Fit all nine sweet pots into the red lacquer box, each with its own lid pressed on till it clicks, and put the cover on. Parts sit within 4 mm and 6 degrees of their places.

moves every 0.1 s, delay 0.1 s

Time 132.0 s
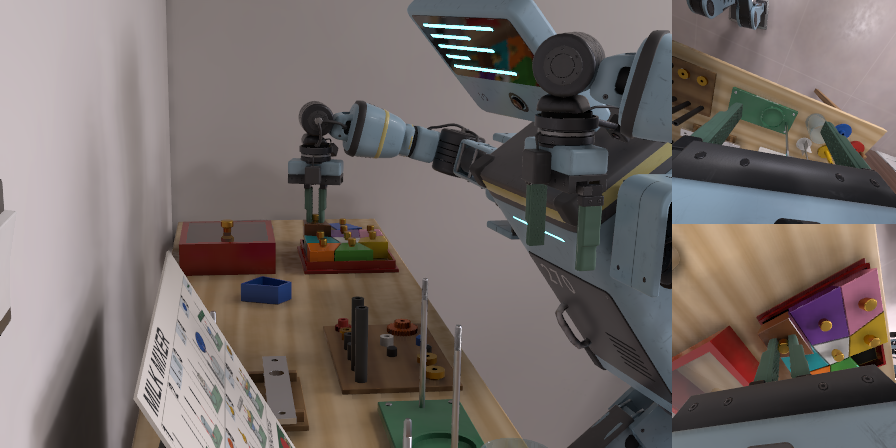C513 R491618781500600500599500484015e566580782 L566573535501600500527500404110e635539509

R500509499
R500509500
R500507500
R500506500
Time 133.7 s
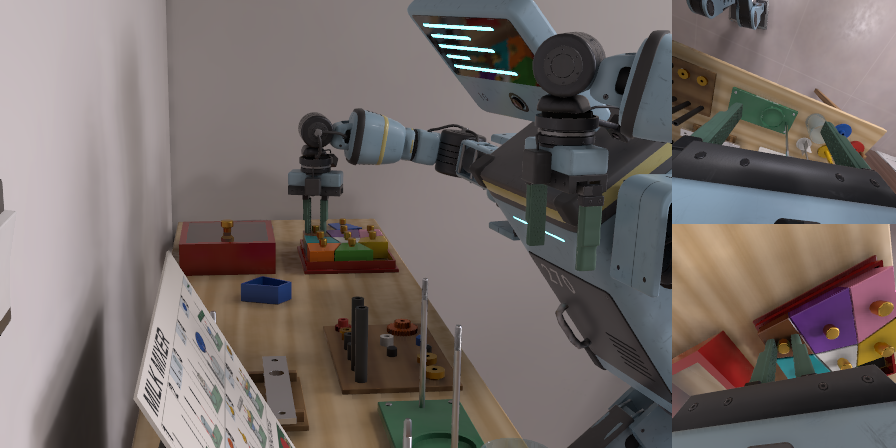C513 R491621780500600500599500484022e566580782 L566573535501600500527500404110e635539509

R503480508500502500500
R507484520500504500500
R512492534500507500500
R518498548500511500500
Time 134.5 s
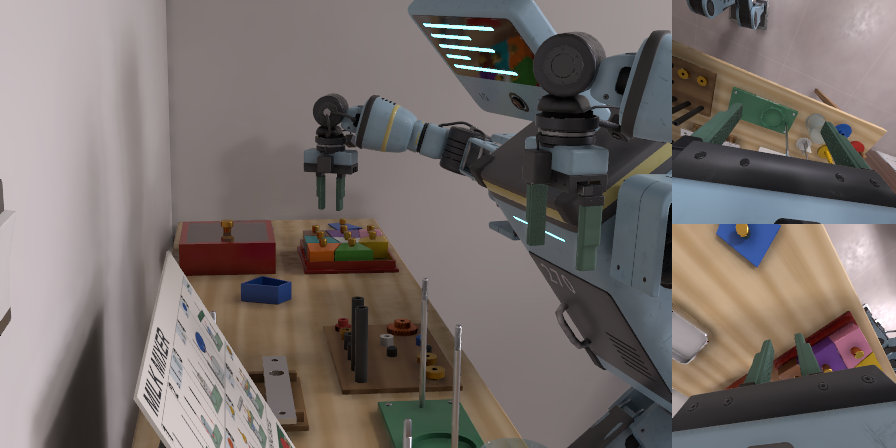C513 R501615811500600499592500461031e569580783 L566572535500600500527500404110e635539509

R516504543501509500500
R510504527501506500500
R505503514501503500500
R501501506
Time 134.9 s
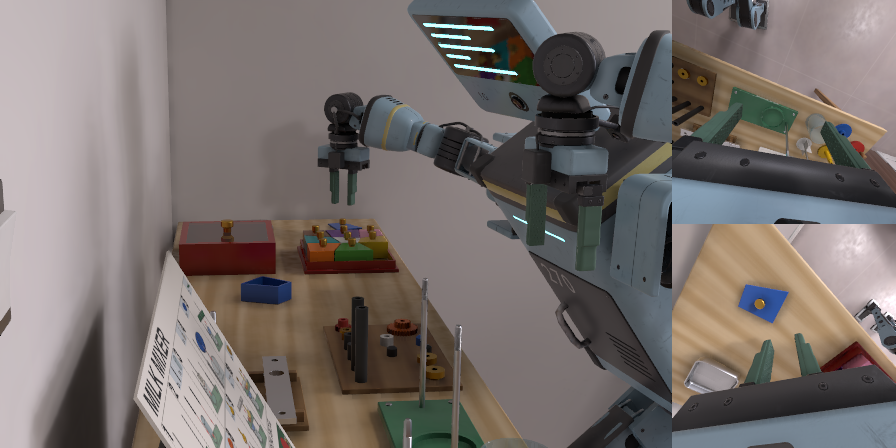C513 R507616827500600499587500450031e566579782 L566573535501600500527500404110e635539509

hold
hold
hold
B500498500
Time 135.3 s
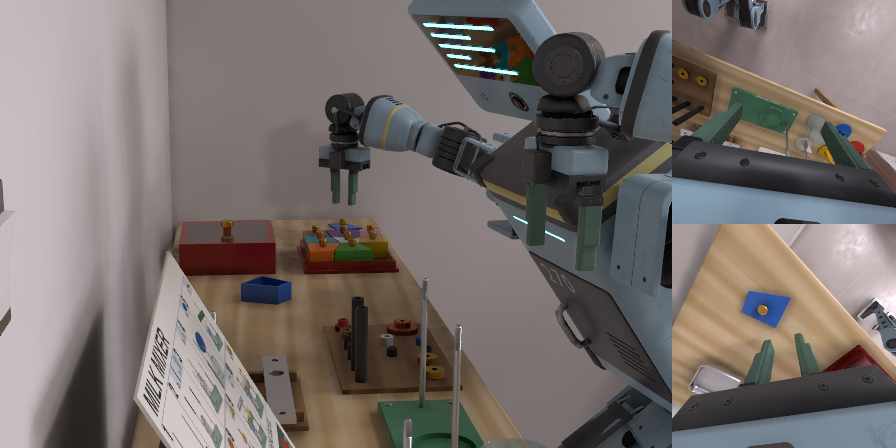C513 R507616828500600500587500450031e566579782 L566573535501600500527500404110e635539509

B498491500
B496483501
B495477501
R500502502 B495477501
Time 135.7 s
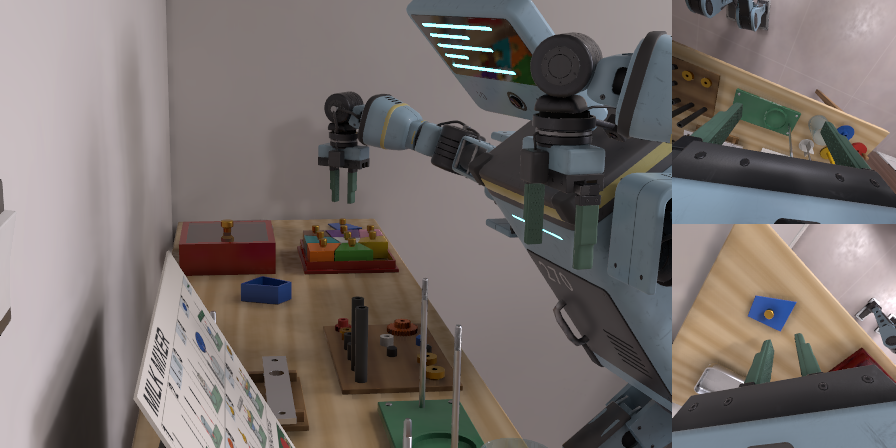C513 R506616834500600500587500450031e565579788 L565573541501600500527500404110e635539516

B497483500
hold
hold
hold
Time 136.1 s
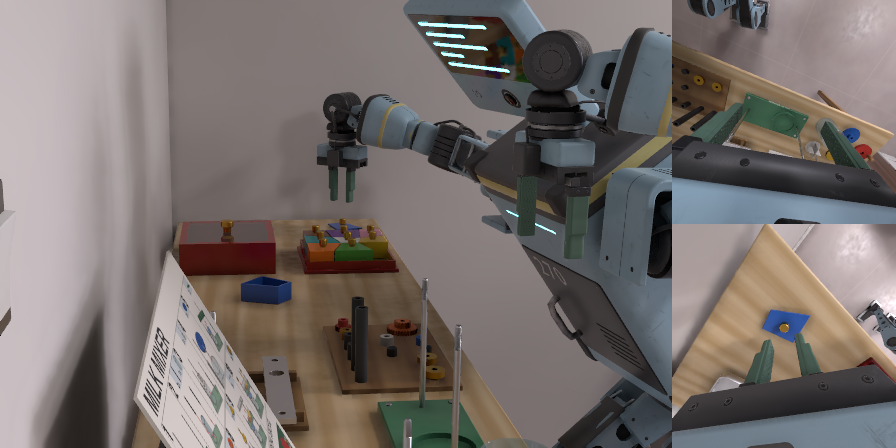C513 R505616838500600500587500450031e564579793 L565573546501600500527500404110e634539520

hold
hold
hold
hold
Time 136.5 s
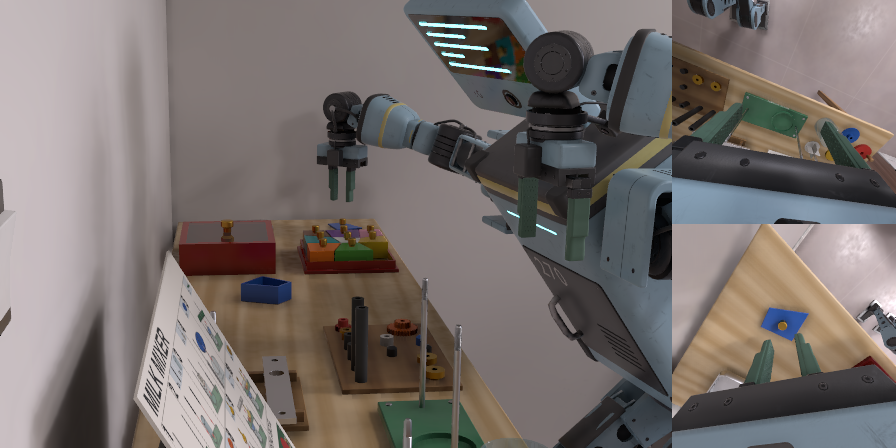C513 R505617838500600500587500450031e564579792 L565572546501600500527500404110e634539520

R501509502
R502519504
R503522505
R502521505
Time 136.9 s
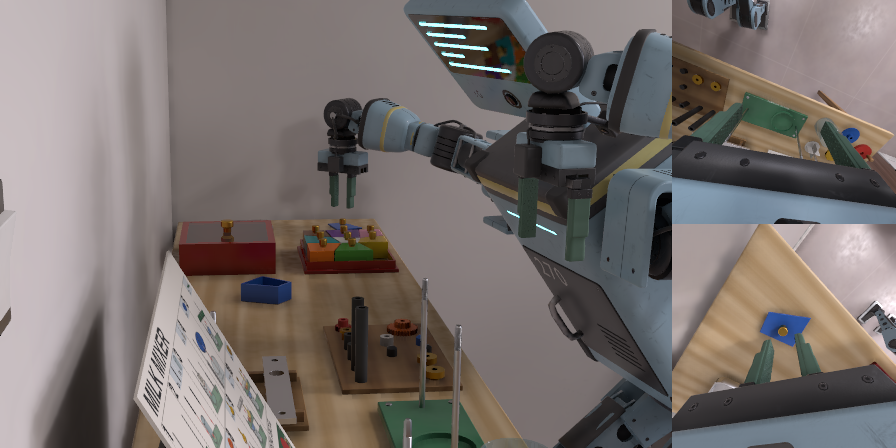C513 R506623840500600500587500450031e566579793 L565573546501600500527500404110e634539520

R501519503
R501516501
R501512500
R500508500
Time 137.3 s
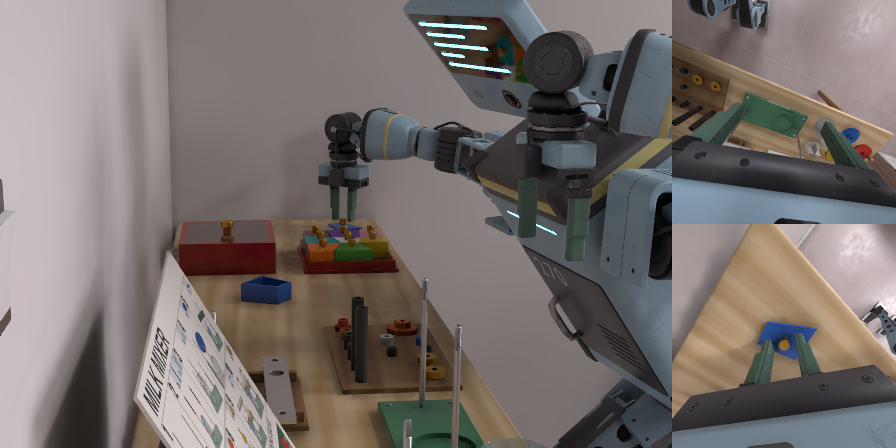C513 R506630840500600500587500450031e567580793 L565573546501600500527500404110e634539520

R499506500
R499504500
R500502500
hold
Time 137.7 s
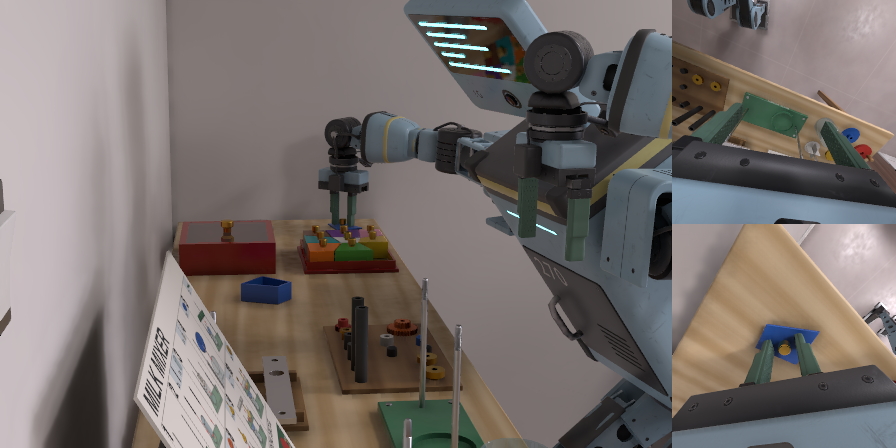C513 R506632841500600500587500450031e567580793 L565573546501600500527500404110e634539520

hold
R500500500500500500470
hold
hold
hold
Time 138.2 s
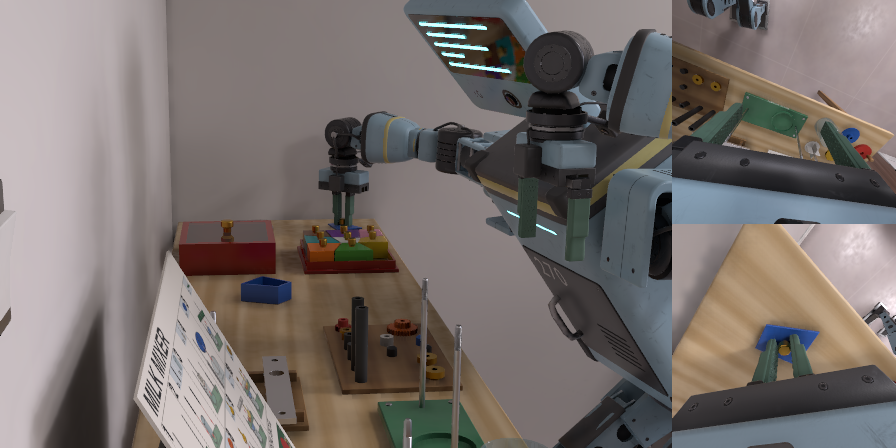C513 R506632841500600500587500450015e567580793 L565573546501600500527500404110e634539520

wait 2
R500496499
R499490497500498500500
R497477488500491500500
R494466478500482500500
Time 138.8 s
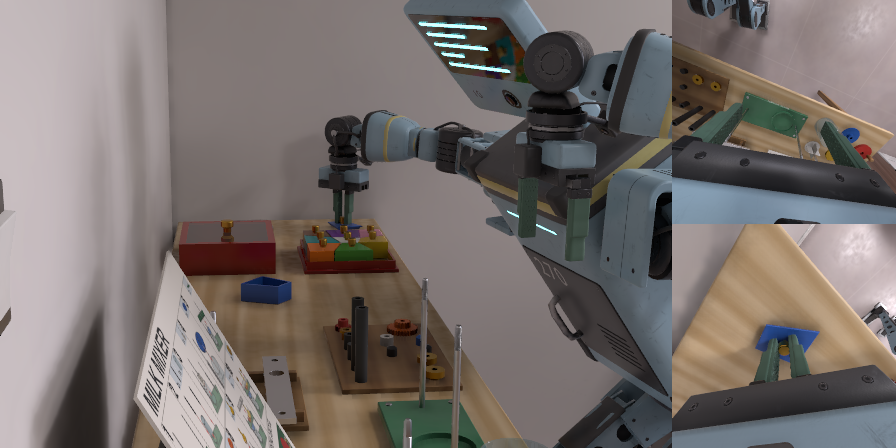C513 R506627838500600500589500455015e568579793 L565573546501600500527500404110e634539520

R490461464500472500500
R487464453500464499500e504501501
R485475447500459499500e503503500
R484487445499457500500e501502500
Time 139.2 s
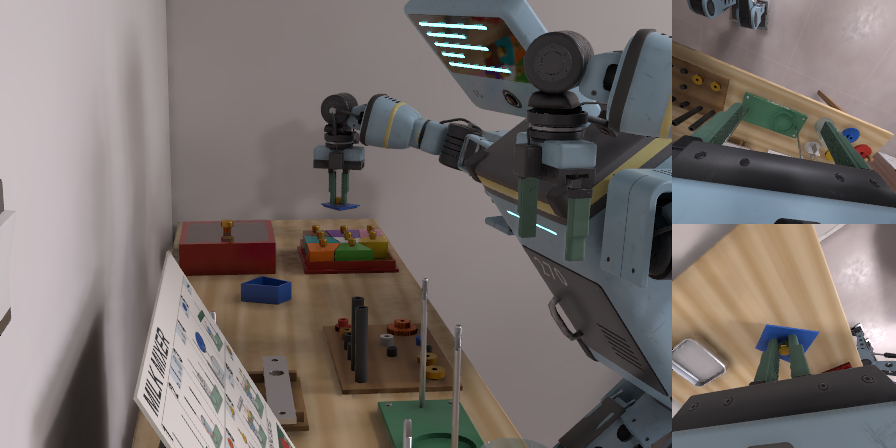C513 R502613823500600501600500496015e570579794 L565573546501600500527500404110e634539520

R485496445499457500500
R485500444499457499500
R484501443499457499500
R484501444499457500500
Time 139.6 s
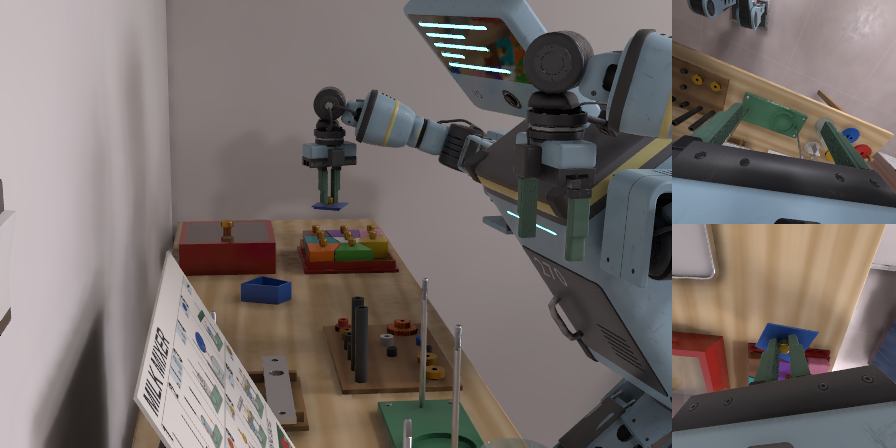C513 R496611799500600501583499556015e568579793 L565572546501600500527500404110e634539520

R484501445499457500500
R484501444499457500500
R484500444499457500500
R485500445499457499500
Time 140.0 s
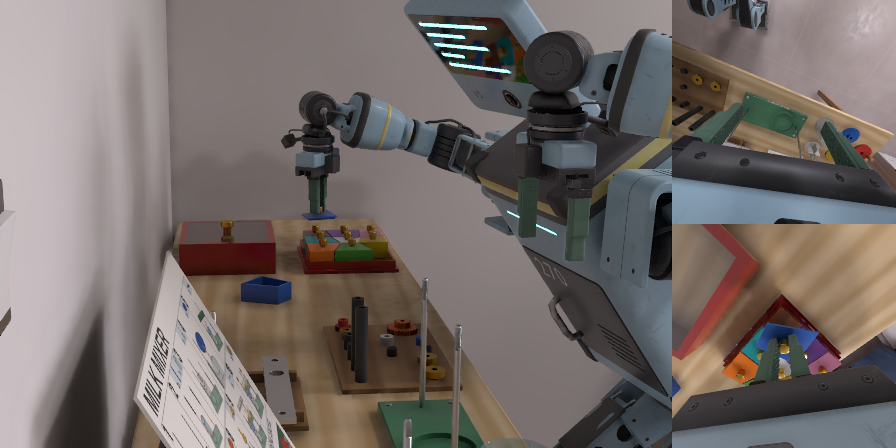C513 R489611772500600500524500597015e560579791 L565573546501600500527500404110e634539520

R485500446500457500500
R485500445500458500500
R485500445499458500500e465499486
R485500445499457500500e464497483
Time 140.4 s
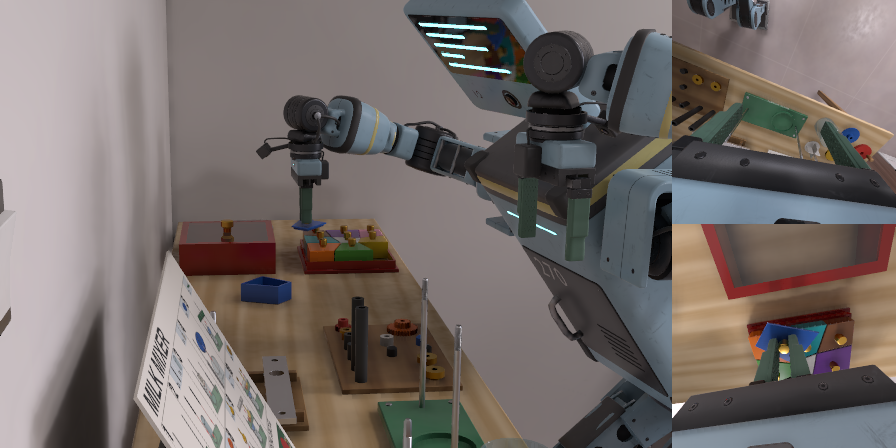C513 R484611751500600501469499595015e546579785 L565572546501600500527500404110e634539520

R484500446500457500500e463496480
R484501445500457500500
R484500445499458500500
R485500446499458500500
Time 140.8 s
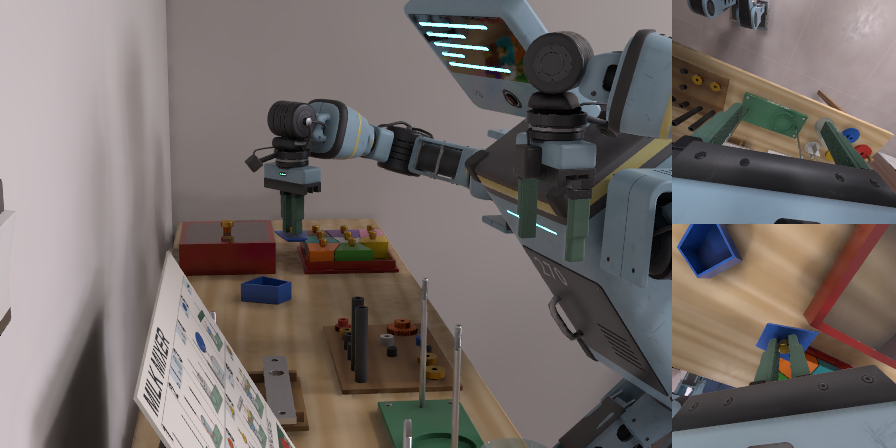C513 R478611724500600500414500550015e530578775 L565573546501600500527500404110e634539520

R486500448500459500500
R487500452500462500500
R490501464499472500500
R493501476499481501500e487497484
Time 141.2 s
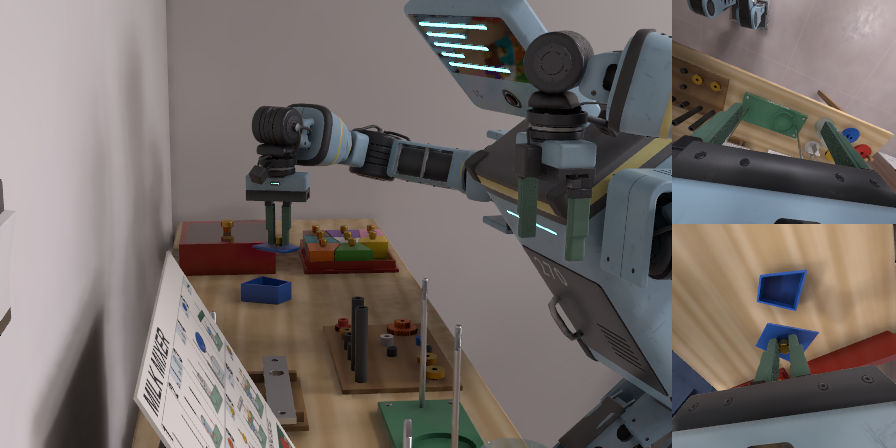C513 R473611705501600500400501502015e518579761 L565573546501600500527500404110e634539520

R496501488500490501500
R499500496500497500500
hold
hold
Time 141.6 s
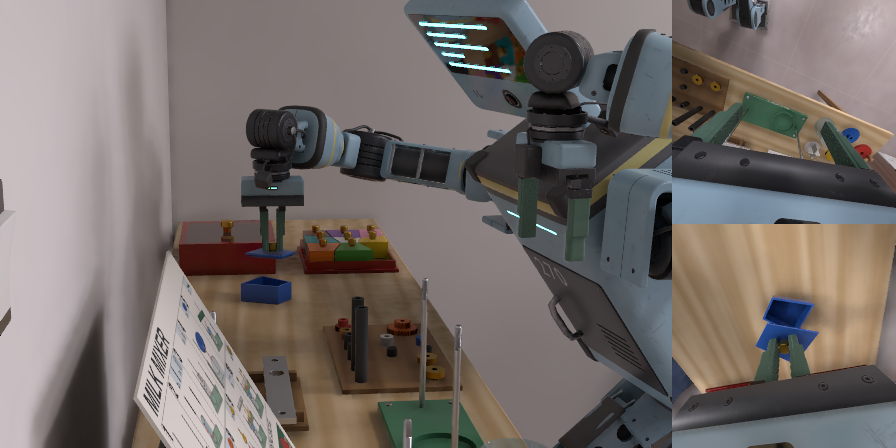C513 R472612700500600500401500490015e516578759 L565573546501600500527500404110e634539520

hold
hold
hold
R499505498
R498510494500499500500
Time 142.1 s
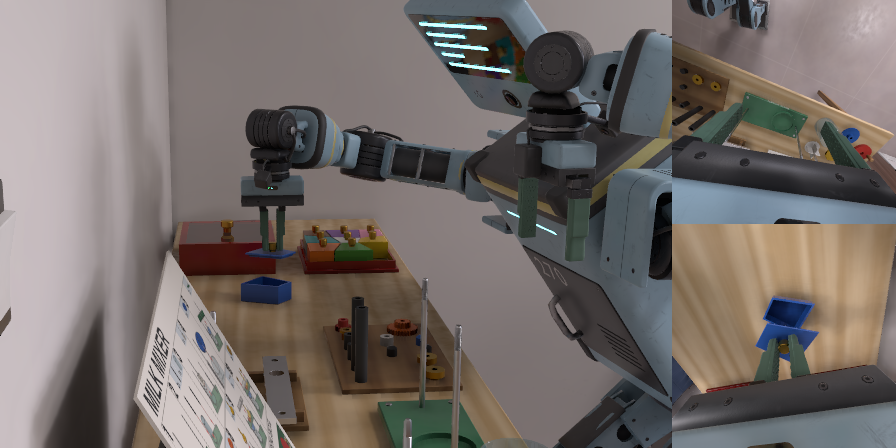C513 R472613700500600500401500490015e516578759 L565572546501600500527500404110e634539520

R497514489
R495516486500498500500
R496515488
R498513492
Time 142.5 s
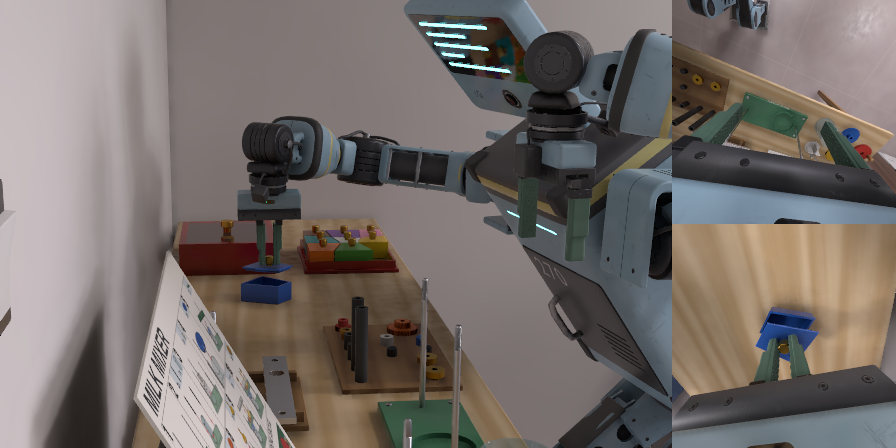C513 R470619695501600500401501488015e514581756 L565573546501600500527500404110e634539520

R499510496
R499508499
R500507500
R500506500
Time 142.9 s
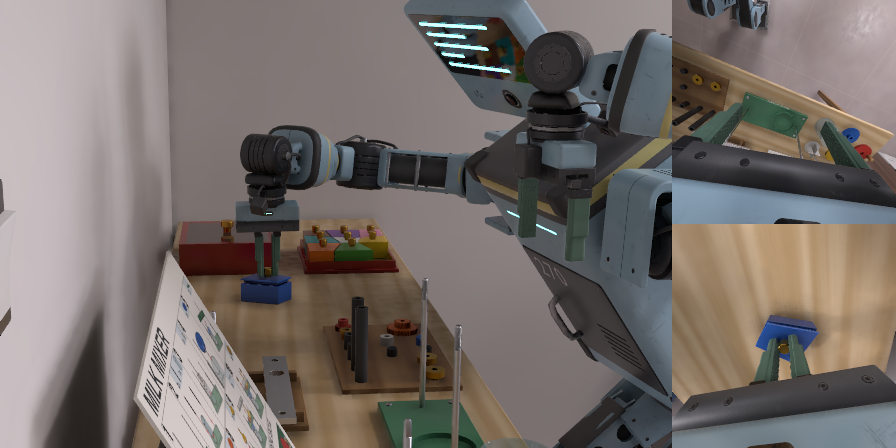C513 R470623694500600500401500488015e514582755 L565573546501600500527500404110e634539520

R500507500
R500508500
R500512500
R500515500
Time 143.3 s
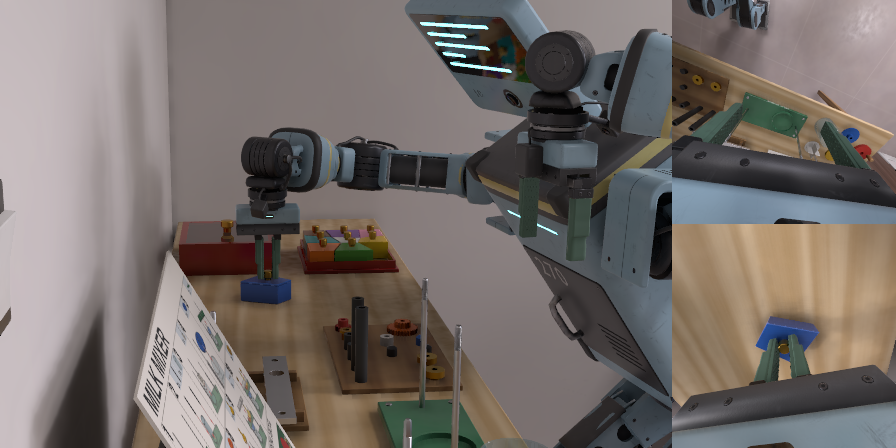C513 R470624694499600500401499488016e514583755 L565572546500600500527500404110e634539520

R500517500
R500516500
R500516500
hold
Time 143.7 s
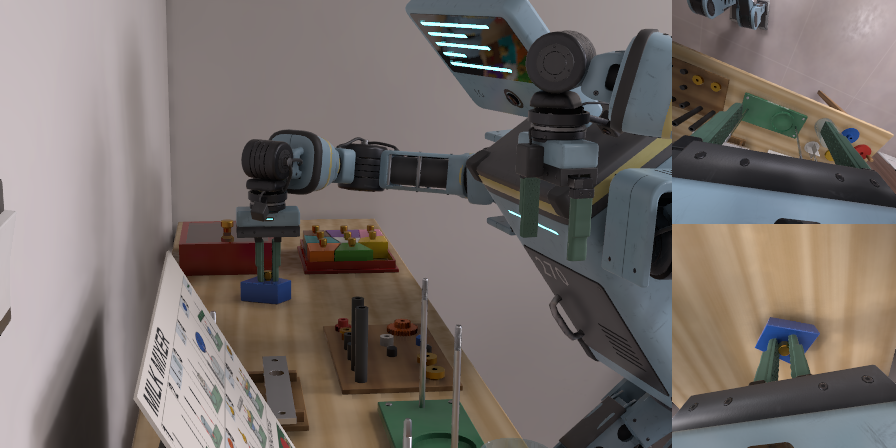C513 R470624694499600500401499488015e514583755 L565573546500600500527500404110e634539520

hold
R500510500
R500503500
R501498501
R502490503500501500500
R509476509500504500500
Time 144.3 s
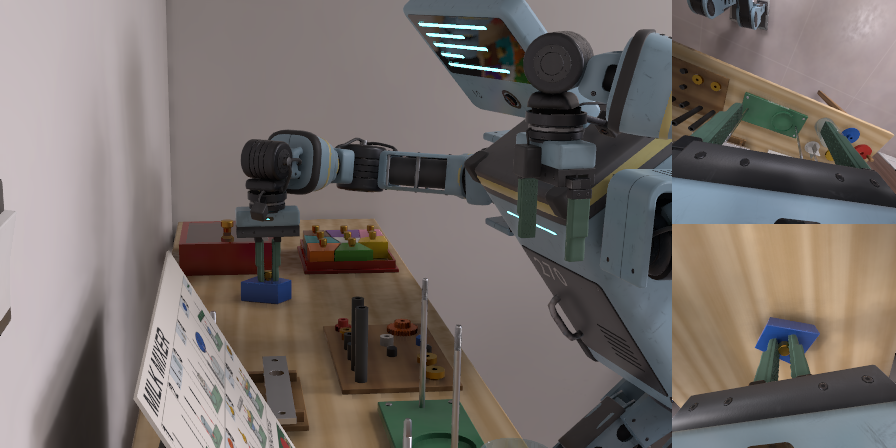C513 R471622695500600500401500489015e514583756 L565573546501600500527500404110e634539520

R518466518500508500500
R529463530500513500500e523484529
R539465539500517500500
R545475544500520499500
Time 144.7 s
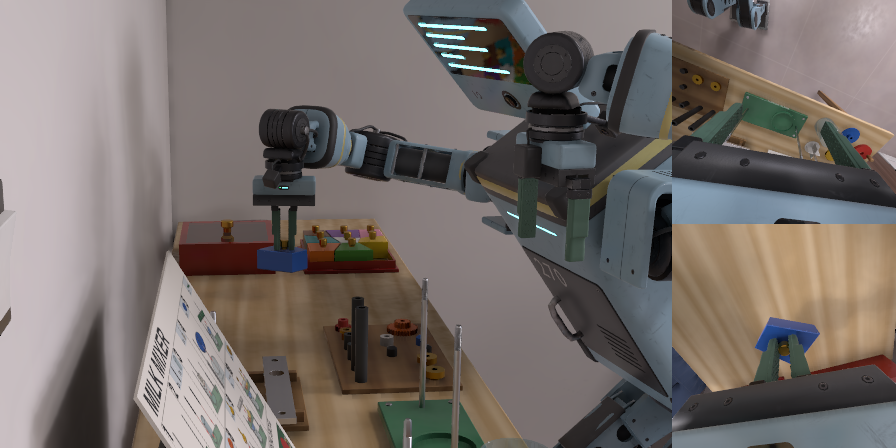C513 R484607709499600499400499510015e523577767 L565573546501600500527500404110e634539520

R546486546500521499500
R546495547500521499500
R547499547501521499500
R547500547501521499500
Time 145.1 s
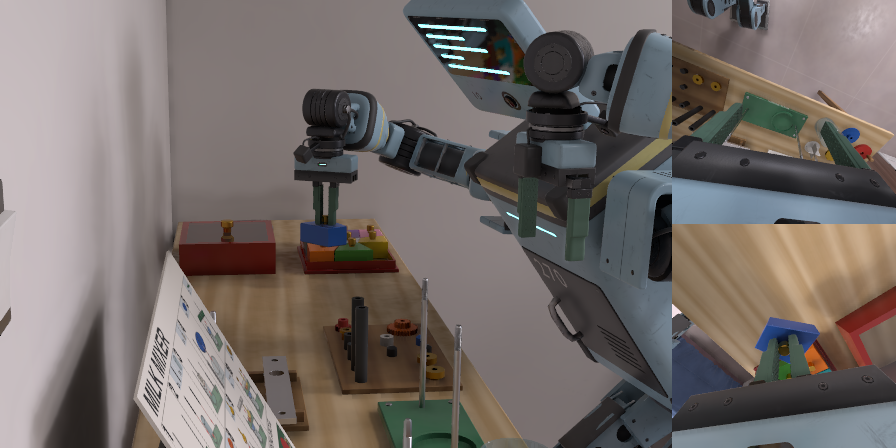C513 R503605730500600500408500540015e544578784 L565572546501600500527500404110e634539520

R546500546500520500500
R544501544500519500500
R540502540500518499500
R530504529500513499500
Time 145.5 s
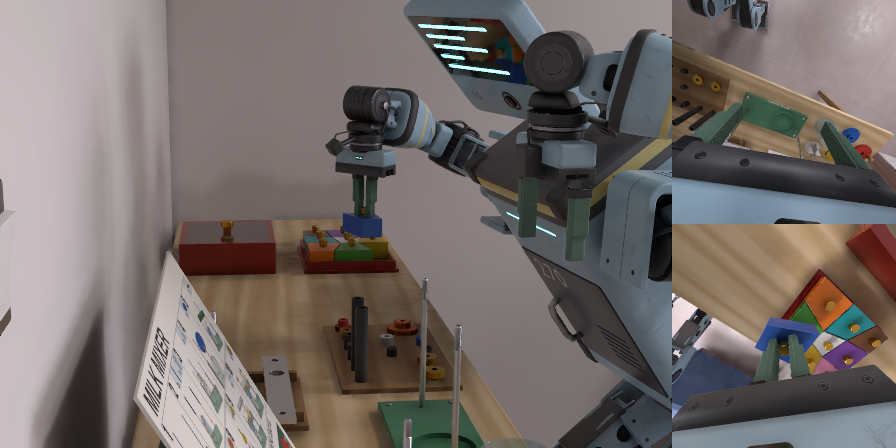C513 R521605748500600500423500563015e572579794 L565572546501600500527500404110e634539520

R518504518500508499500
R508502508e516496501
R502501503500501500500e508494500
hold
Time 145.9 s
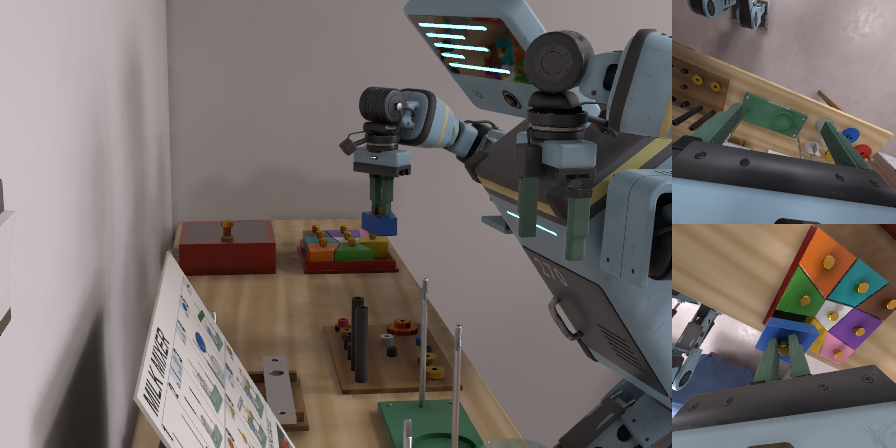C513 R524606752500600500426500567015e581578795 L565573546501600500527500404110e634539520

R500500500
hold
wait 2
R498504500
R497509501e502495499
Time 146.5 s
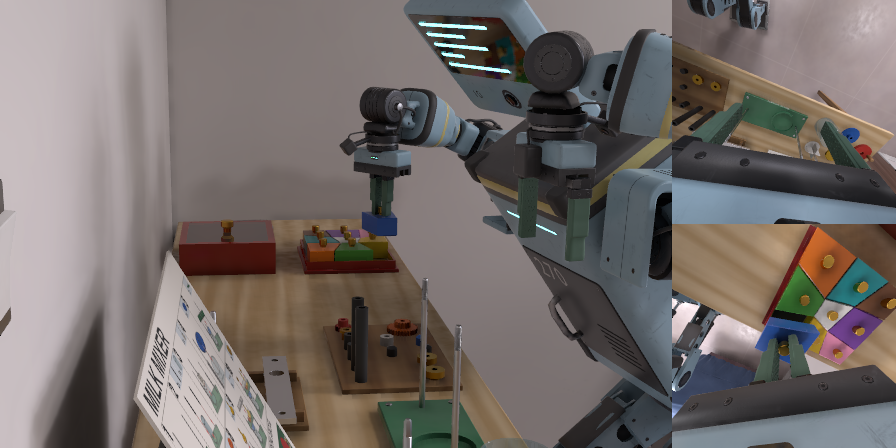C513 R523607751500600500426500567015e581578795 L565573546501600500527500404110e634539520

R497511502e504493499
R497510502e503494499
R498509501
R499509500
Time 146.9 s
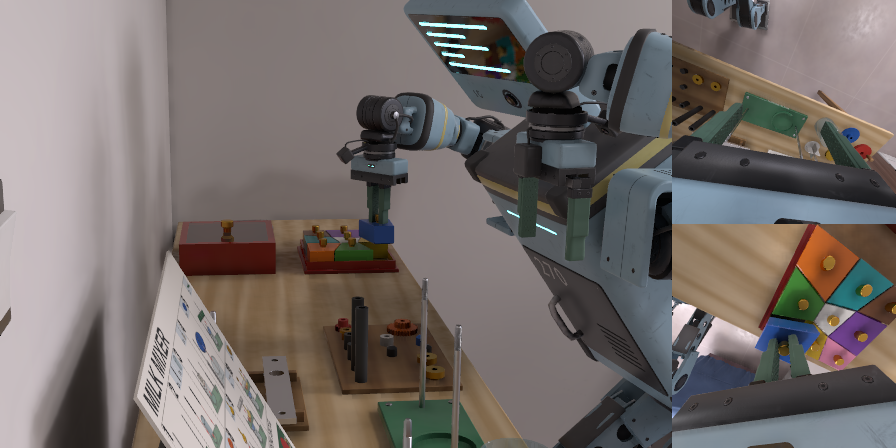C513 R522612752500600500426500567015e583576795 L565572546501600500527500404110e634539520

R500508500
R500508500
R500509500
R500509500
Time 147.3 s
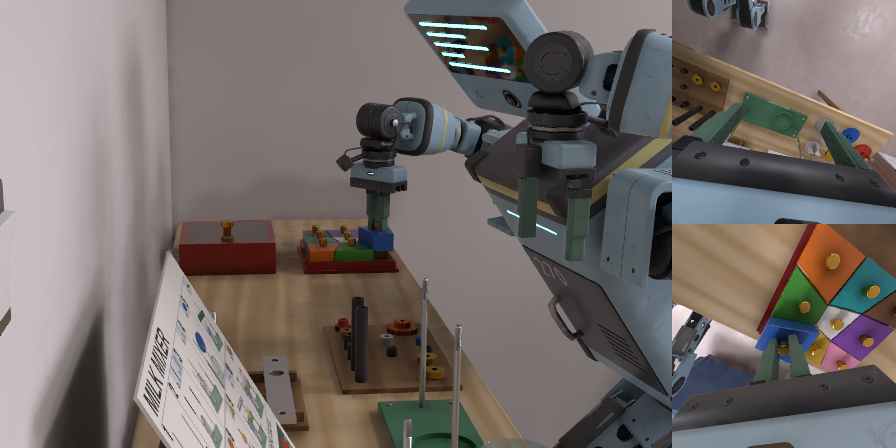C513 R522615752500600500426500567015e584576795 L565573546501600500527500404110e634539520

R500509500
R500509500
R501509500
R500509500
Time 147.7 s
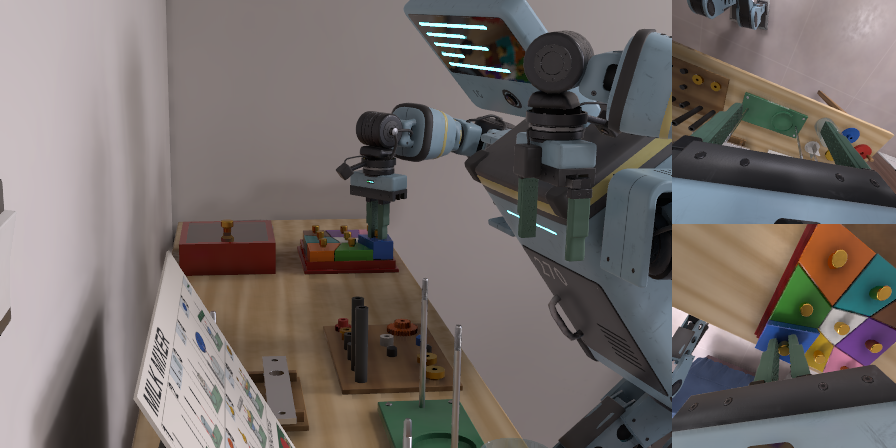C513 R522620752500600500426500567015e585575795 L565573546501600500527500404110e634539520

R500507500
R500506500
R500504500
R500503500
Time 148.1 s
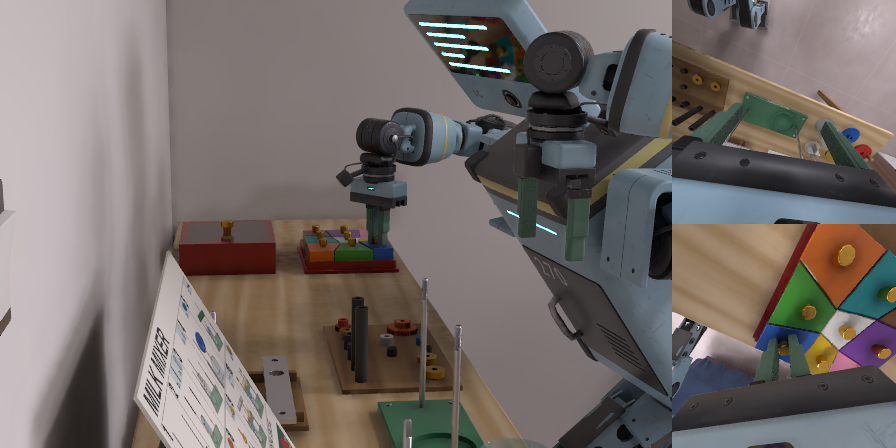C513 R522622752500600500426500567015e585575795 L565573546501600500527500404110e634539520

hold
hold
R500500500500500500510
R500500500500500500506
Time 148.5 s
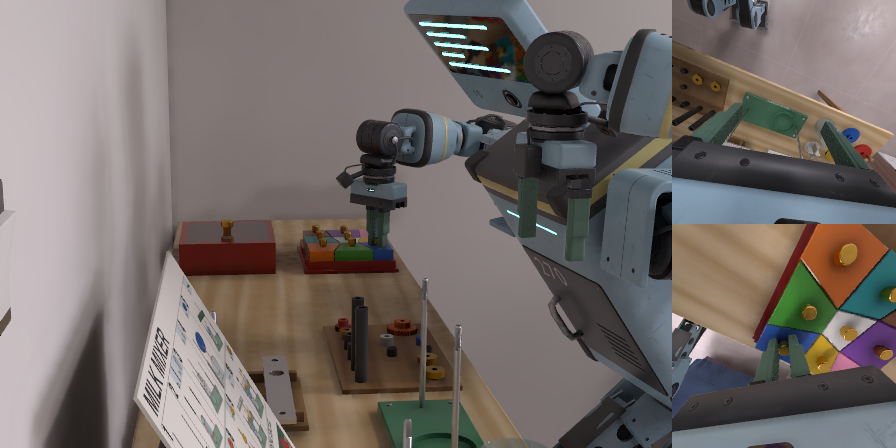C513 R522622752500600500426500567024e586575795 L565573546501600500527500404110e634539520

hold
hold
R500499500
R500496500
R499490500500500500523
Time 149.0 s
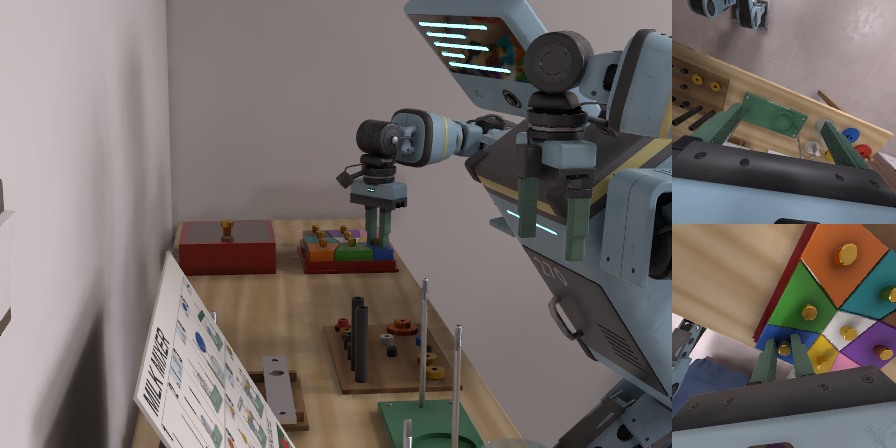C513 R522622752500600500426500567021e585575795 L565573546501600500527500404110e634539520

R496477500
R489467501e481506501
R474467504500498500500
R458473507500497500500
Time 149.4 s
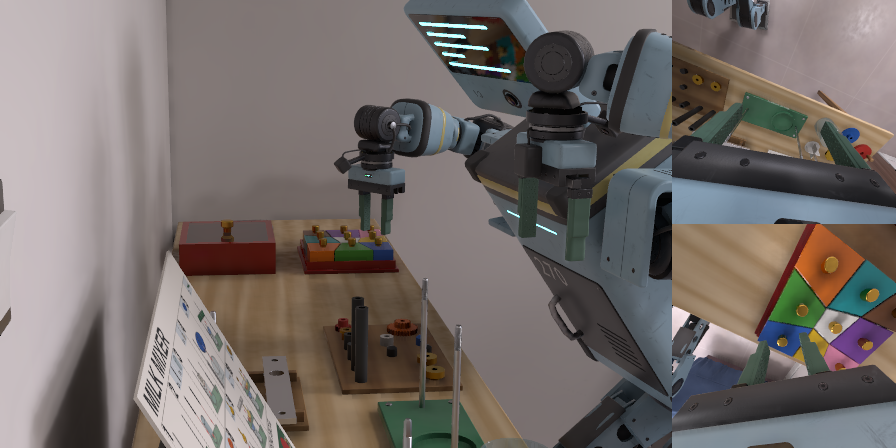C513 R519611752499600500426500567044e577577795 L565572546501600500527500404110e634539520

R444485509500497499500
R435495510501497500500
R432500510501496500500
R432501511501496500500
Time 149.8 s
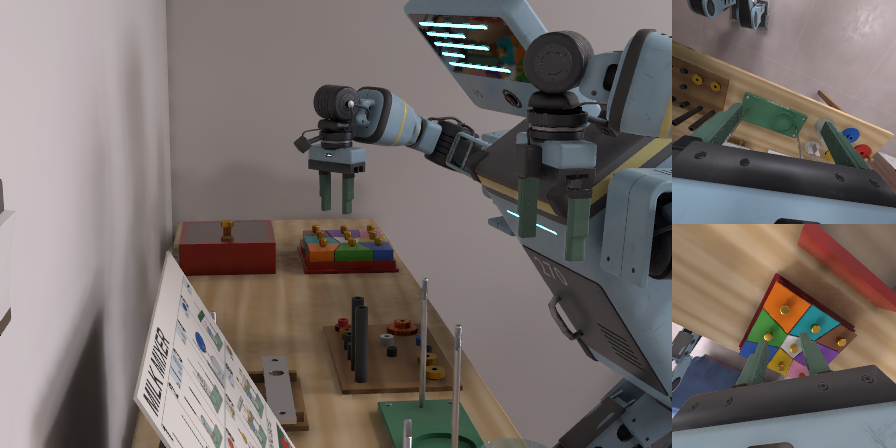C513 R490605756501600500422501562044e553579789 L565573546501600500527500404110e634539520

R431501511501496501500
R432501511501496501500e447502470
R439501510501496501500
R445500509501496501500
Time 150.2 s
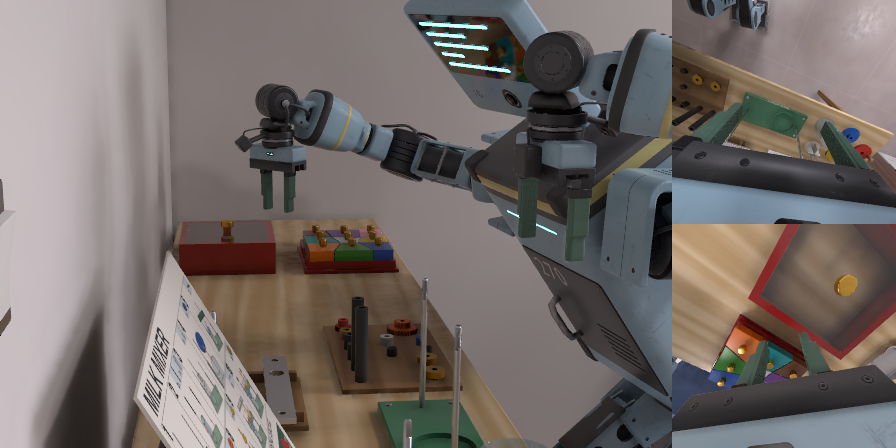C513 R465606759501600499419501558044e531580775 L565573546501600500527500404110e634539520

R453500508
R463500507501498501500
R476500505
R488500503
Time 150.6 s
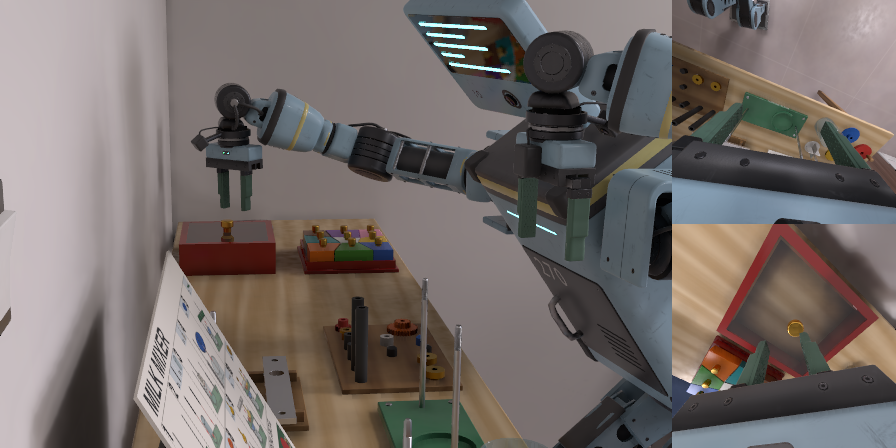C513 R446606761501600499416502555044e518577762 L565573546501600500527500404110e634539520

hold
hold
hold
hold
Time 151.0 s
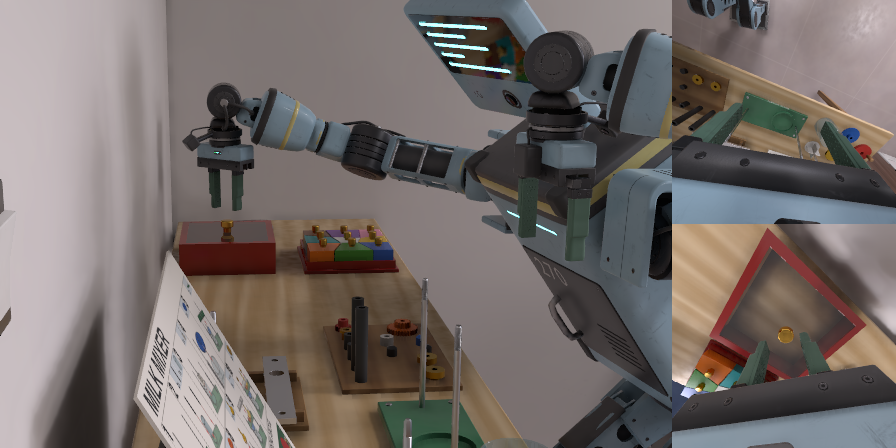C513 R445606761501600500416501555044e518576761 L565573546501600500527500404110e634539520

R500505502
R500509503
R499511503
R499511502
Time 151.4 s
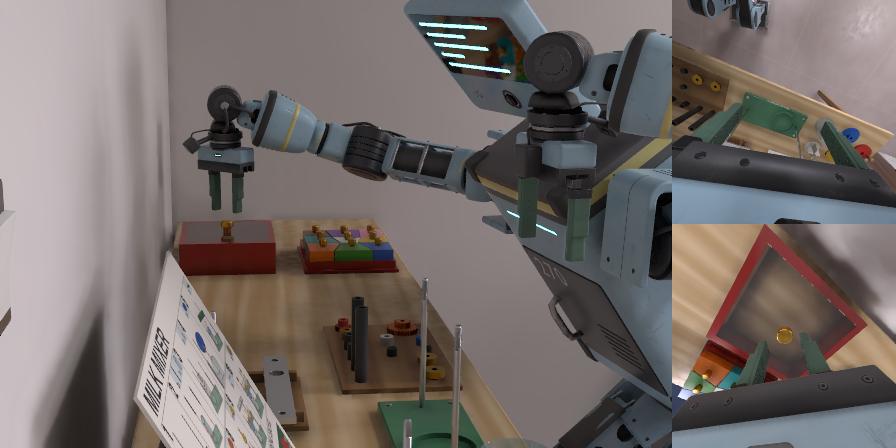C513 R445609762500600500416500555044e518578762 L565573546501600500527500404110e634539520

R500514501
R500516500
R500515500
R500511500
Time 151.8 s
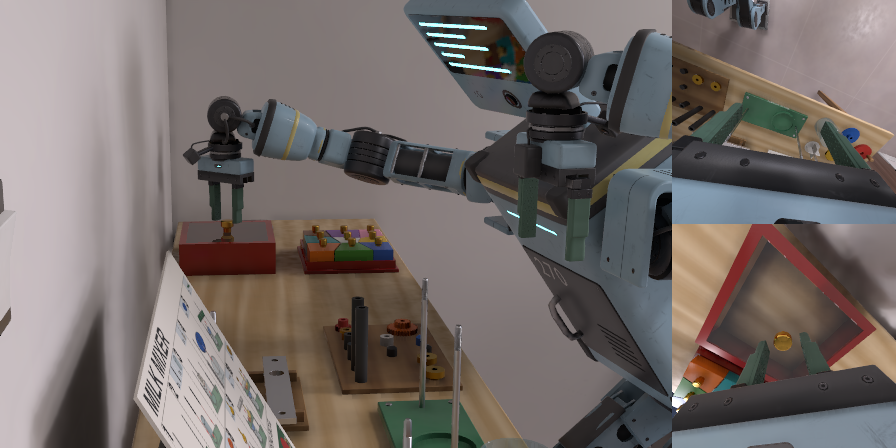C513 R445614762500600500416500555044e519581763 L565573546501600500527500404110e634539520

R500508500
R500505500
hold
hold
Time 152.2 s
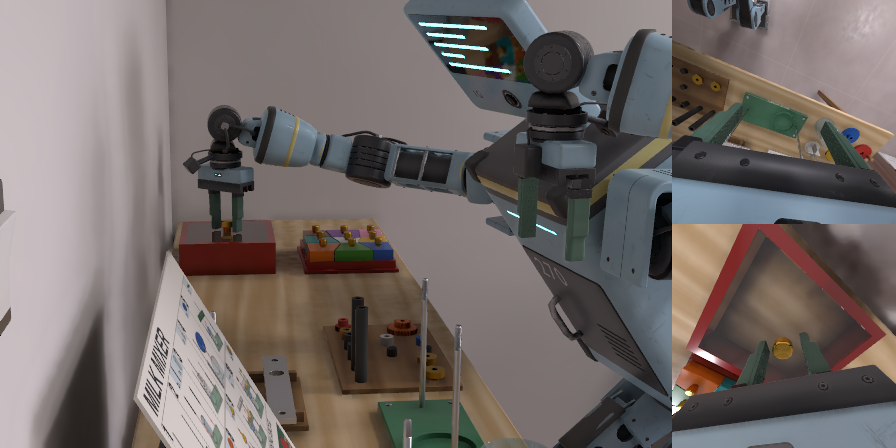C513 R445617763500600500416500555044e519582764 L565573546501600500527500404110e634539520

R500500500500500501460
R500500500500500500460
R500500500500500500460
R500500500500500500473
